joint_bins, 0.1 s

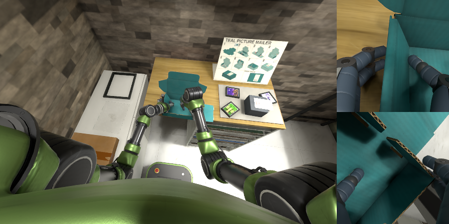R joints -20 9 98 6 -85 154, 503 -81 36, -16 -26 -95, -67 -68 30, 91, tips 0 -55 145, 12 53 147, -12 54 147. L joints -9 -7 99 48 -49 60, 581 90 25, 77 -3 -64, -3 -100 0, 31, tips 0 32 145, 12 -17 147, -12 -16 146. Torso joints 729. Base. Camera 94 8 815, 45 6 -89, 13 -99 0

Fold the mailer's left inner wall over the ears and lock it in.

128 128 128 128 128 128 181 128 128 128 128 128 128 128 128 128 129 128 128 129 127 127 59 128 128 128 128 129 128 128 126 128 128 128 128 128
